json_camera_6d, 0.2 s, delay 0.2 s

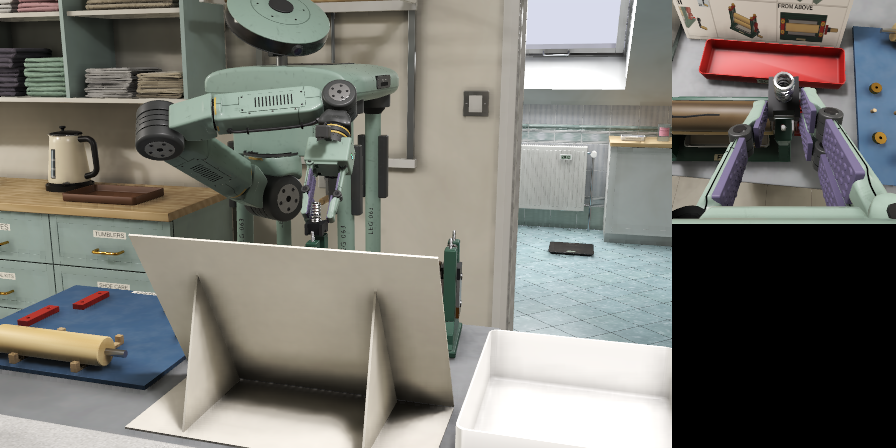R -29 -23 1355, -15 87 -47, -97 -4 23, 31. Base. Camera 1358, -1 -98 -22
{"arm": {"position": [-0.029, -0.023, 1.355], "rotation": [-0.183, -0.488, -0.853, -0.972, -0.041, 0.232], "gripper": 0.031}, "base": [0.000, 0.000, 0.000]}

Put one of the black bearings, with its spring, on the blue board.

{"arm": {"position": [-0.029, -0.038, 1.352], "rotation": [-0.182, -0.491, -0.852, -0.972, -0.043, 0.232], "gripper": 0.001}, "base": [0.000, 0.000, 0.000]}
